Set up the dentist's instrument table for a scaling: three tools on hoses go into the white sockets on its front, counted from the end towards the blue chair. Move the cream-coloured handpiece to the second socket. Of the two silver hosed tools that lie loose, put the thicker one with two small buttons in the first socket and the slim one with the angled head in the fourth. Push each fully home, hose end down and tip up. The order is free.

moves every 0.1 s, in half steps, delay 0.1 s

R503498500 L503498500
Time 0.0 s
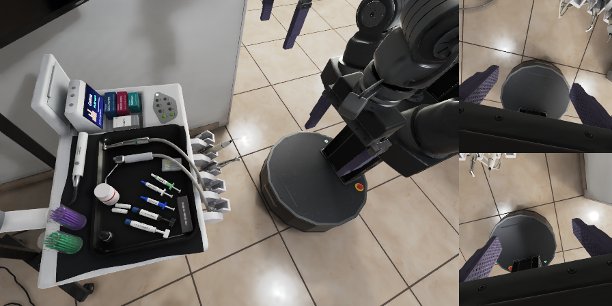C560 R537581388500600500461500592110e611500428 L559595312500600500461500592110e641505305

R503504500 L503504500
R501518501e500518500 L501518501e500518500
R501534501e500536500 L500534500e500536500
R501544501e500544500 L500544500e500544500
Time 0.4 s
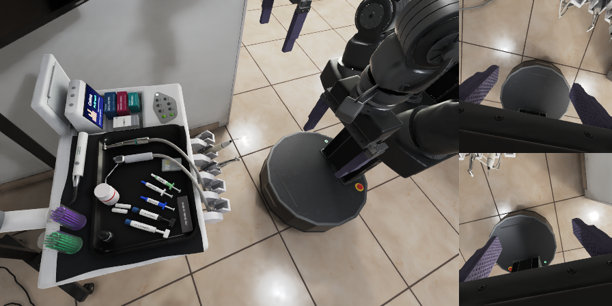C560 R537584388500600500461500592110e610502428 L559598312500600500461500592110e641507304

R503548500e499542501 L503548500e499542499
R503544500e499540501 L504546502e500540500
R503536500e500540500 L501536501e501540501
R501522501e504538499 L501522501e503538500
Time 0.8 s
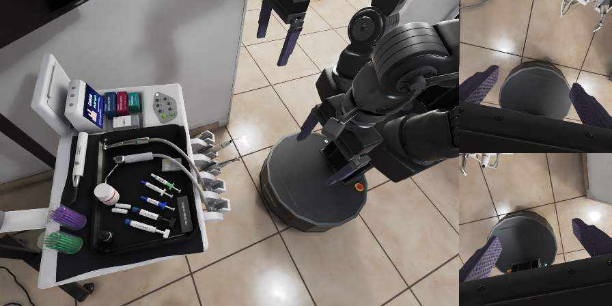C560 R537595388500600500461500592110e610511428 L559608312500600500461500592110e641516304

hold
hold
R503500500
hold
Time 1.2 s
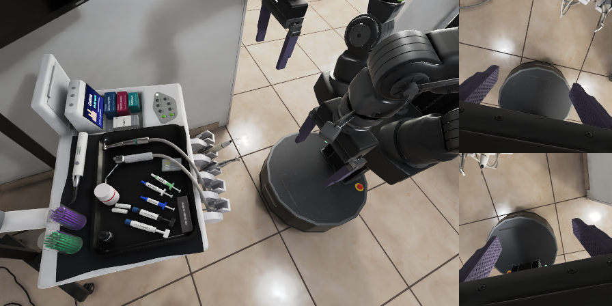C560 R537596388500600500461500592110e611516428 L559610312500600500461500592110e641521304

L501500499
Re495502510
Re485506531
R501498501e477508543
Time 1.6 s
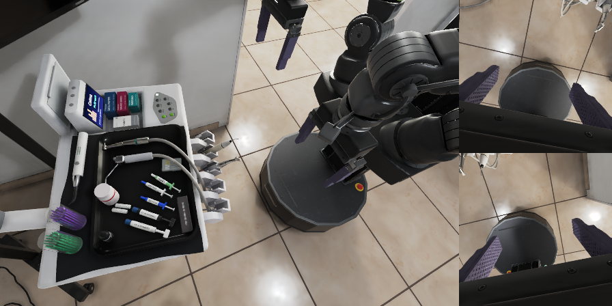C560 R537597388500600500461500592110e610516429 L559610311500600500461500592110e641521304

Re477510537
Re483508526
Re488506519
hold
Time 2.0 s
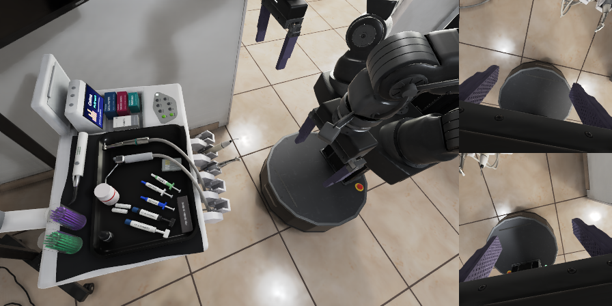C560 R537597388500600500461500592110e606518436 L559610312500600500461500592110e641521304

R503500500e493504510
Re494504511
hold
hold
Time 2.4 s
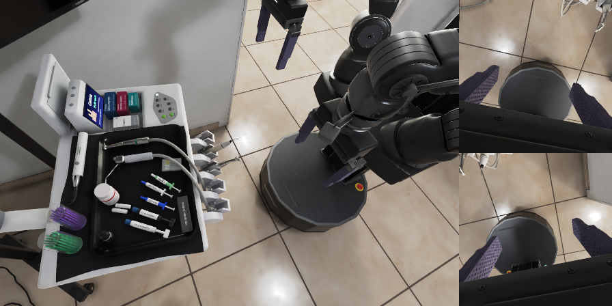C560 R537597388500600500461500592110e604519438 L559610312500600500461500592110e641521304

hold
Re495502507
hold
R499500499499496501460 L494504505500500500460
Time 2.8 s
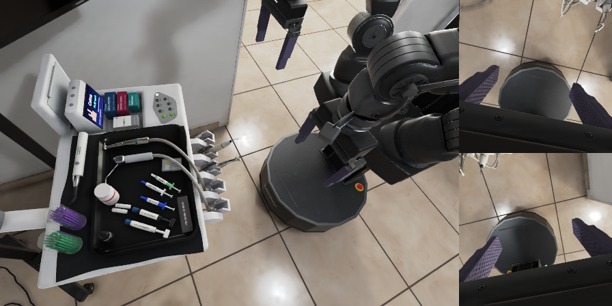C560 R537597388500600500461500592110e604519439 L559610312500600500461500592110e641521304

R483502499498484504460 L465522524501502501460
R470502497498472507460 L436540543504506504460
R465504497498466510500 L424548551504506504500
R463502496497466511460 L424548551505506506460
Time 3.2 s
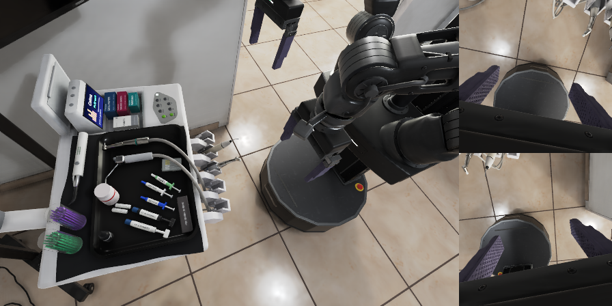C560 R532597388497600498447500585099e602519439 L550616318499600502463498593104e633523305

R465502497498466510460 L426546552505506506460
R465504497498466510460 L423546552505506506460
R463504496497466508463 L423548552505506506460
R463502496497466508500 L424548551505506506462
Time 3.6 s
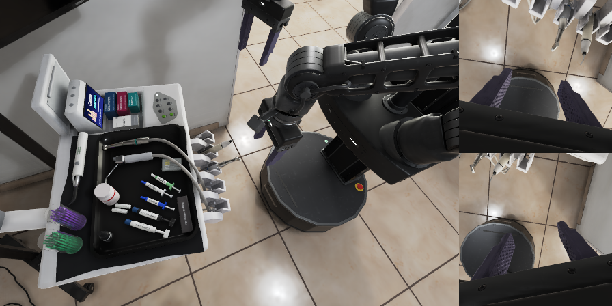C560 R524599387491599495427497568063e599520440 L532627329497600506467494594068e615531309

R466502496497464511500e490502495 L424546551505508506500
R468502494497466511500e492502494 L424546551505508506500
R466500493497466511500 L424546551505506509500
R463504496498466510500 L430542545504506507500
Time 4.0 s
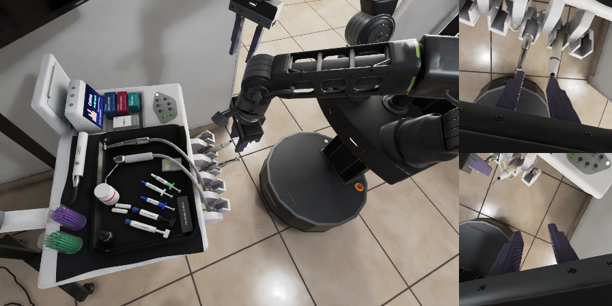C560 R516599386486598489412492546040e596521439 L515638340495599510472489596034e600543315

R466504496497466508500 L459524527
R466502496497466508500
R468502494498466510500
R466502493497466511500
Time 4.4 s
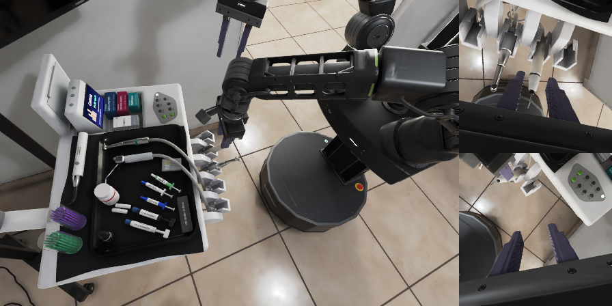C560 R507600385484597483403487522040e591523439 L508643345493599511475488596034e592552319

R466502493497466511500 L501498499501500501500
R468502494498466510500
R466502493497466508500
R468502494497466508500
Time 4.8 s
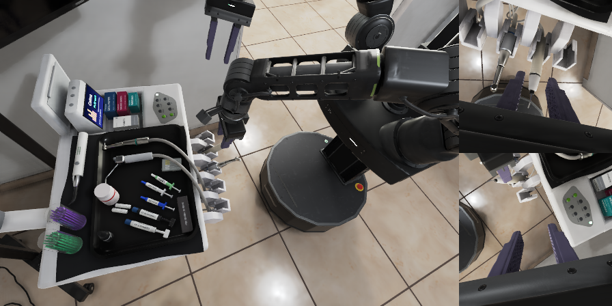C560 R499601383482596477402480496040e586525440 L508643344492599511475487596034e593552319

R468502494497466511500
R468502492497466511500
R468502494498466510500
R468504494497466508500
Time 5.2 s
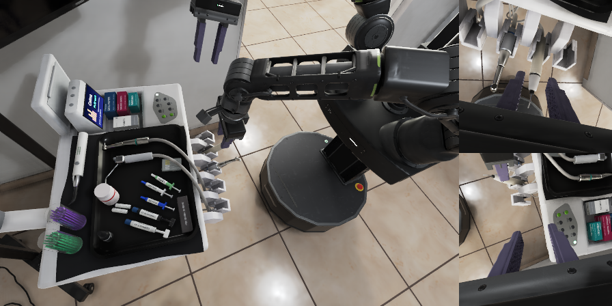C560 R491602382483594470408473471040e580529440 L508643344492599511475487596034e593552319

R468502494495466510500
R472502496497470508500
R486500497500482506500
hold
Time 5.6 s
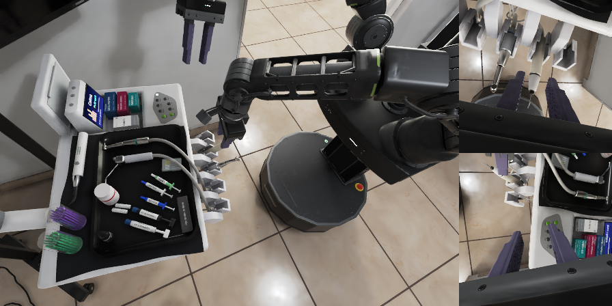C560 R484603381486592464419468451040e572534440 L508643344492599511475487596034e593552319

hold
hold
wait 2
R503496497
hold
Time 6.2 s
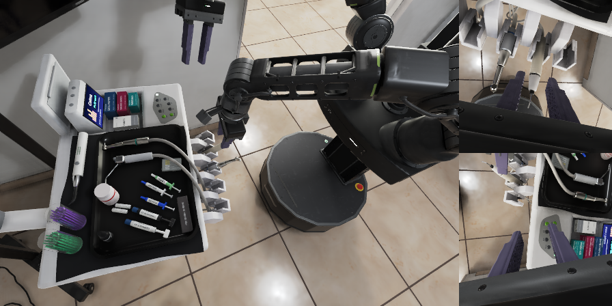C560 R484603381485592464420467450040e572534440 L508643344492599511475487596034e593552319

R504496499
hold
hold
L501502499
